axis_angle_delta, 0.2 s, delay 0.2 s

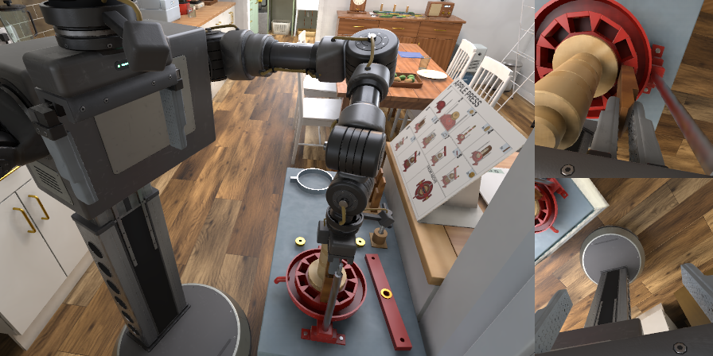R 341 -183 1316, 0 0 -100, 0 -100 0, 110. L 510 95 952, 1 -2 -100, 41 -91 2, 11. Base. Camera 607 -345 1502, -42 68 -60, 85 53 1

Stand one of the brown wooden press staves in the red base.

right position: 0.0 0.0 0.0
left position: 0.1 0.0 -1.1; gripper: 0.0
base: 0.0 0.0 0.0
